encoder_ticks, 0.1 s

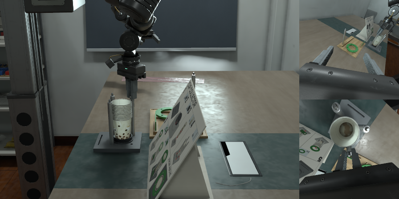R joints 70 36 -112 122 -69 -32 134, 335 -235 186, 0 0 -100, -65 76 0, 15. L joints 53 74 -110 101 16 33 -127, 427 324 284, 40 -86 -31, -91 -42 2, 88. Torso joints 935. Base. Camera 352 -1556 625, 4 94 -33, 100 -4 -1
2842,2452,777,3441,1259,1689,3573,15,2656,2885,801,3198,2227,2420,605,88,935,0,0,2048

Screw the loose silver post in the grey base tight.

2826,2458,801,3441,1241,1686,3889,29,2656,2885,801,3198,2227,2420,605,88,935,0,0,2048
